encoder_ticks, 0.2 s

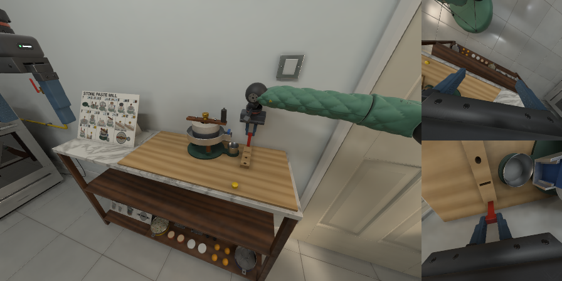R joints 102 41 -93 104 -93 90 -101, 802 -156 113, 20 -6 -98, 28 96 0, 23. L joints 156 75 -108 135 136 -110 66, 376 347 354, 0 0 -100, 0 100 0, 110. Torso joints 444. Camera 149 8 448, 86 5 -51, 6 -100 0
3204,2518,985,3234,995,3068,897,23,3822,2896,823,3580,3590,801,2795,110,444

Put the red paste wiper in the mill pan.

3209,2518,988,3232,1000,3073,895,0,3822,2896,823,3580,3590,801,2795,110,444
